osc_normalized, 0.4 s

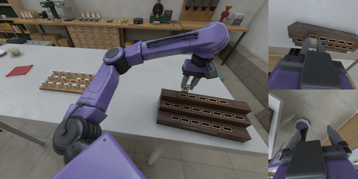R 431 -520 1386, 0 0 -100, -17 -99 0, 94. L 525 122 1229, 0 0 -100, 53 -85 0, 29. Base. Head 45 46. Camera 107 57 1556, 49 49 -72, 71 -71 0

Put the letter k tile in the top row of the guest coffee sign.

[0.000, 0.000, 0.000, 0.000, 0.000, 0.000, -1.00, -0.012, -0.014, -0.034, 0.000, 0.000, 0.000, 0.70, 0.000, 0.000, 0.000, 0.000, 0.000]
